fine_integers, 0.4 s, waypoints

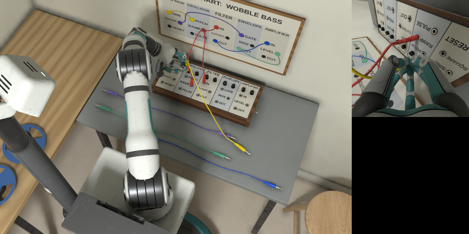R 686 164 925, 25 -66 -71, 65 66 -38, 3, tips 0 -12 147, 7 -4 144, 5 6 144, -5 6 145, -16 3 147. Base. Camera -238 -257 2347, 43 22 -88, 41 -91 -3
68554,16388,92507,7858,24042,-8094,303,0,-1246,14662,719,-440,14402,522,595,14432,-507,640,14464,-1648,292,14742,0,0,0

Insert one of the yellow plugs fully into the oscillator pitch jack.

68347,16447,91585,7800,24034,-8280,315,0,475,13640,-943,317,13147,-673,-937,13078,694,-947,13079,1247,272,12946,-8,11,0
